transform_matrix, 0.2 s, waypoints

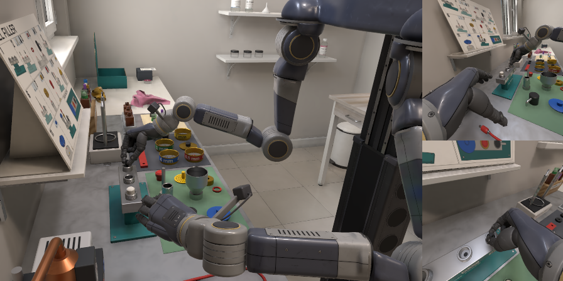R 546 -311 142, 43 33 -84, 65 -76 3, 0, tips 15 37 124, 16 57 125, 7 45 63, -10 42 56, -22 41 51. L 471 46 175, -13 -66 -74, -67 61 -42, 96, tips 15 12 123, 21 -106 124, 4 -106 125, -13 -107 122, -28 -104 102. Base. Camera 582 624 619, -28 -87 -40, -96 29 5
right matrix: 0.627 0.646 0.435 0.546 0.556 -0.762 0.332 -0.311 0.546 0.034 -0.837 0.142; gripper: 0.000; thumb: 0.015 0.037 0.124; index: 0.016 0.057 0.125; middle: 0.007 0.045 0.063; ring: -0.010 0.042 0.056; little: -0.022 0.041 0.051
left matrix: -0.732 -0.669 -0.132 0.471 -0.439 0.610 -0.660 0.046 0.521 -0.425 -0.740 0.175; gripper: 0.096; thumb: 0.015 0.012 0.123; index: 0.021 -0.106 0.124; middle: 0.004 -0.106 0.125; ring: -0.013 -0.107 0.122; little: -0.028 -0.104 0.102
base: 0.000 0.000 0.000

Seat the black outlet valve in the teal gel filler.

right matrix: 0.628 0.646 0.434 0.545 0.556 -0.762 0.331 -0.311 0.545 0.033 -0.838 0.142; thumb: 0.016 0.041 0.123; index: 0.017 0.053 0.124; ring: -0.010 0.043 0.056; little: -0.022 0.042 0.051
left matrix: -0.732 -0.669 -0.132 0.471 -0.439 0.610 -0.660 0.046 0.522 -0.425 -0.740 0.175
